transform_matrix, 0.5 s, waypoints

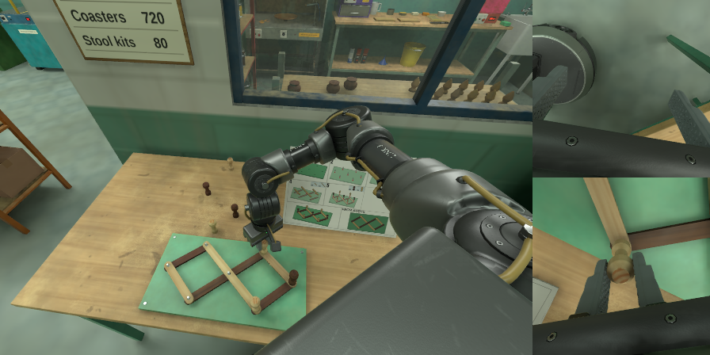R 421 -219 95, 0 0 -100, -7 100 0, 25. L 331 450 163, 0 0 -100, 99 13 0, 110. Base. Camera 119 -42 769, 59 -36 -72, -52 -85 0
right matrix: -0.998 -0.069 -0.003 0.421 -0.069 0.998 0.003 -0.219 0.003 0.003 -1.000 0.095; gripper: 0.025
left matrix: -0.125 0.992 -0.001 0.331 0.992 0.125 0.003 0.450 0.003 -0.001 -1.000 0.163; gripper: 0.110
base: 0.000 0.000 0.000

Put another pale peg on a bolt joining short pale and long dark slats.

right matrix: -0.649 -0.761 -0.004 0.421 -0.761 0.649 0.000 -0.219 0.002 0.003 -1.000 0.093; gripper: 0.040
left matrix: -0.125 0.992 -0.001 0.331 0.992 0.125 0.003 0.450 0.003 0.000 -1.000 0.163
